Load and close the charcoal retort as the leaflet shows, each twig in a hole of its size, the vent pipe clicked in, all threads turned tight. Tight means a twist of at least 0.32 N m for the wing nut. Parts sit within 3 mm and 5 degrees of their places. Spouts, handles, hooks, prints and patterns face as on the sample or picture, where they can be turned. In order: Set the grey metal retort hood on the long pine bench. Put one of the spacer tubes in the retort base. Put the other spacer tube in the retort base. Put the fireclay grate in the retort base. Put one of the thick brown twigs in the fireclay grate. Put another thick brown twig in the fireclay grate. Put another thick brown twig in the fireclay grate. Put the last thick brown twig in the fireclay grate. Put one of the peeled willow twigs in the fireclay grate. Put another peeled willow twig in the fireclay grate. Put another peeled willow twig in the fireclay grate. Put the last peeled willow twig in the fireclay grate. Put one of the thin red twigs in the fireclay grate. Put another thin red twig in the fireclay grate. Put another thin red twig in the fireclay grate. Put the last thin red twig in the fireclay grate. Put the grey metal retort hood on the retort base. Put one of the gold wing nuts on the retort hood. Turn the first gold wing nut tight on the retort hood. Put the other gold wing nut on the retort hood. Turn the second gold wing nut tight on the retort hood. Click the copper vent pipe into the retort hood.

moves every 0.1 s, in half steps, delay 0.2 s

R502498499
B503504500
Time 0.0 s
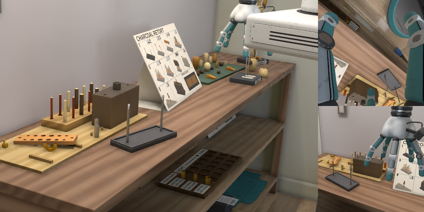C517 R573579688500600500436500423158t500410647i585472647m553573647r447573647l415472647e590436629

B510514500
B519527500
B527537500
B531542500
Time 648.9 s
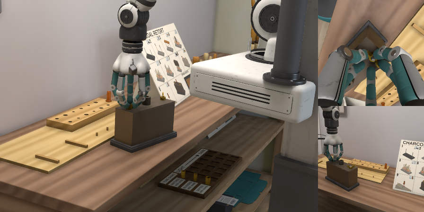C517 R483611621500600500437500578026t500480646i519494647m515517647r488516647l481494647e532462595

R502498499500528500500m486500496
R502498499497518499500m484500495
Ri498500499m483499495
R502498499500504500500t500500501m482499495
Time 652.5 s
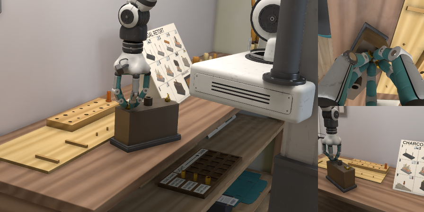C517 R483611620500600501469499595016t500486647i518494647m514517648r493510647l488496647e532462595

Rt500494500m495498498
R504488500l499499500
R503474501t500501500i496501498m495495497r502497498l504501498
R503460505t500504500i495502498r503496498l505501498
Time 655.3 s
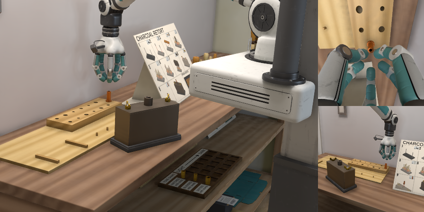C517 R460615707500600500488500599027t500479647i521493647m513518646r487517647l480493647e520508637

hold
R501498497
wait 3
R502506499
R502516499
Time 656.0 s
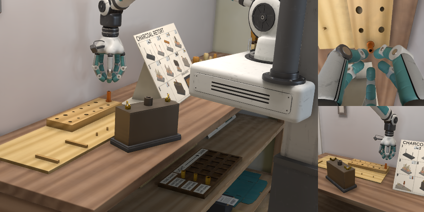C517 R460615707500600500488500599027t500479647i521493647m513518646r487517647l480493647e520508637

R504530498
R504540498
R504544498
R502540499
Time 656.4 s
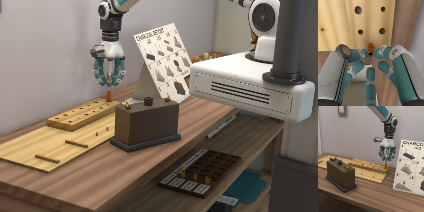C517 R460620707500600500488500599027t500479647i521493647m513518646r487517647l480493647e519510637

R502530499
R502518499
hold
hold
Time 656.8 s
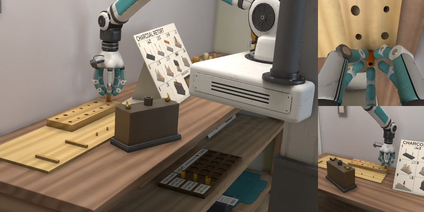C517 R460628707500600500488500599027t500479647i521493647m513518646r487517647l480493647e518516639

Rt500502500i498500500m499499500r501499500l502501500
Rt500505500i495501500m497496500r503496500l505502500
hold
Rt500505500i495502500m497496500r503496500l505502500
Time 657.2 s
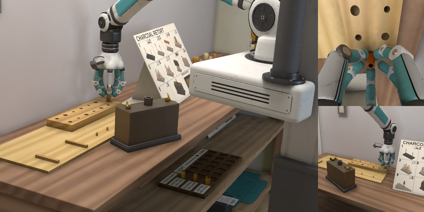C517 R460629707500600500488500599026t500480647i520493647m512517646r488517647l480493647e518517639

Rt500505500i495502500m497496500r503496500l505502500
Rt500505500i495502500m497496500r503496500l505502500
Rt500505500i495502500m497496500r503496500l506502500
Rt500501499i498501499m499499499r501498499l502500499
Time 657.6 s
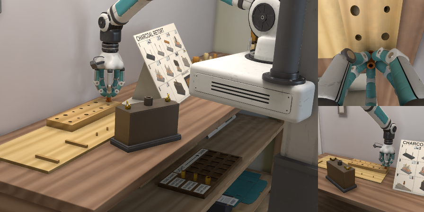C517 R460629707500600500488500599013t500486647i514495647m509512647r491512647l486496647e518517639

Rt500504497i494502496m496494496r504495496l507502496
Rt500507495i489503492m493490492r507490492l512504492
Rt500510494i486504491m491488491r509488491l515505490
Rl514505491
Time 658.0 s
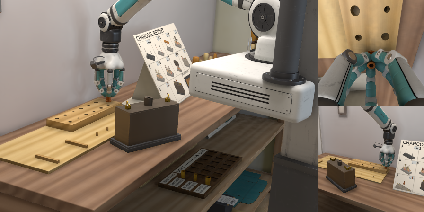C517 R460629707500600500488500599011t500487646i513496647m508511647r492511647l487496647e518517639

R502498499t500509495
Rm492490493
hold
R502496499
R502488499
R504476498
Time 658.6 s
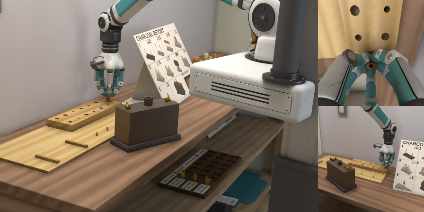C517 R460629707500600500488500599009t500488646i512496646m508511646r492510646l488496647e518517639

R506464493
R510456484
R518448463
R529444440500498500500
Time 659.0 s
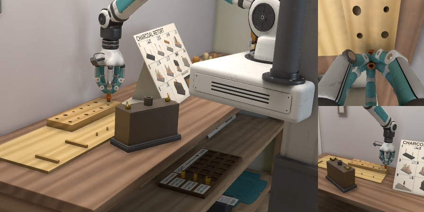C517 R461625707500600500488500599009t500488646i512496646m508511646r492510646l488496647e519513638

R537446423500496500500
R542450414500496500500
R543456412499496498500
R544458411497494499500
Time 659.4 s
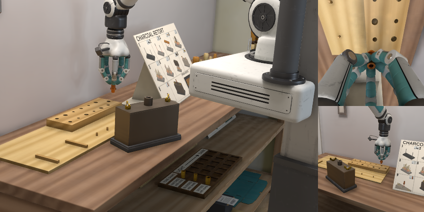C517 R467612693500600501486499599009t500488646i512496646m508511646r492510646l488496647e524489628

R544460411497494499500i487503493m491490493
R544458409
R544458409500496500500
R544460411500494500500
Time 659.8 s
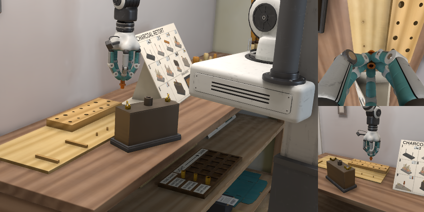C517 R477604673500600500482500598010t500488646i512496646m508511646r492510646l488496647e532472616

R543460412497494499500
R543460412497494499500
R544462411
R545466413499496498500
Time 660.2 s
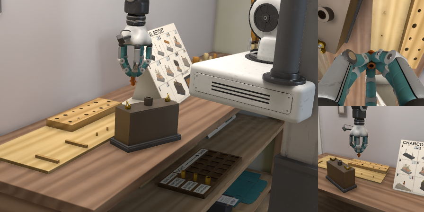C517 R485596656500600501479499598010t500488646i512496646m508511646r492510646l488496647e539463606

R541476421
R533490434498498501500
R521506459
R511514482
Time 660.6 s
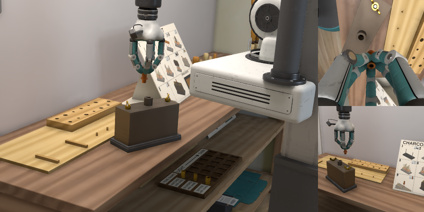C517 R494589637500600501476499597010t500488646i512496646m508511646r492510646l488496647e550454592

R506510493
R502502499i486502492m490490492r508490492
hold
hold
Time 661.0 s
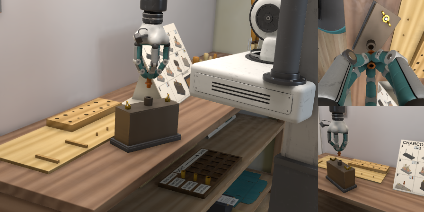C517 R496591631500600500475500597010t500488646i512496646m508511646r492510646l488496647e551453590

R504506503
R504514503499500498500
R504522503
R505528502
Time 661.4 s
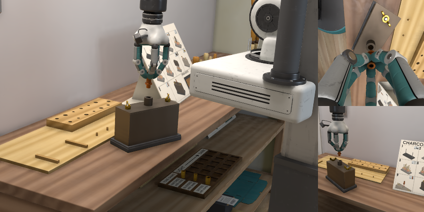C517 R496592632500600500475500597010t500488646i512495646m508511646r492510646l488496647e551453590

R504524500
R502516499
R502512499
R503512501
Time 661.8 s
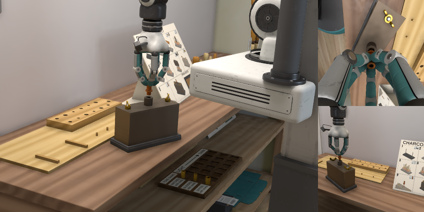C517 R497597632501600500475501597010t500488646i512495646m508511646r492510646l488496647e547455593

R504512500
R504510500
hold
hold
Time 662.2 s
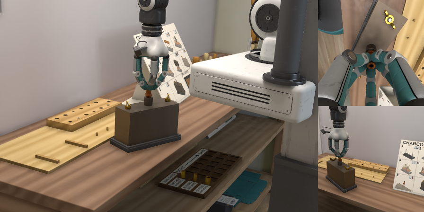C517 R497600632501600500475501597010t500488646i512495646m508511646r492510646l488496647e545456595

hold
R502500499t500511494i483505489m488487489r510486490l518507488
R502502499t500520487i471509478m481477478r517476479l529511476
R503504501t501528478i462512464m476469464r523468465l538514462
R503504501m475469464
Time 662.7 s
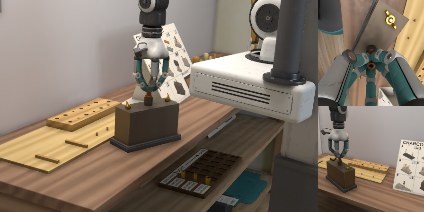C517 R497601632501600500475500597009t500488646i512496646m508511646r492510646l488496647e545457595

R503506501r524469465
R503508501i463509465l537515463
R503508501
R503510501
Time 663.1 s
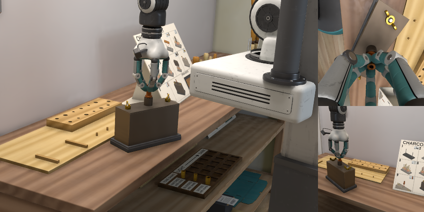C517 R497602632500600500475500597008t500490645i511498645m507510645r492510646l490495645e544457596

Rl536516464
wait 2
R502512499i463508466l536517464
hold
R503514501t500527479i463511465m477468465r524468464l537513464
R503516501
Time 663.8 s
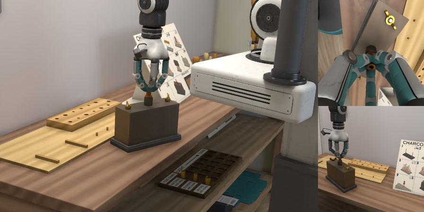C517 R496602632500600500475500597008t500490645i511498645m507510645r492510646l490496645e544457596

R504518500
R504518500m477469465l535516465
hold
hold
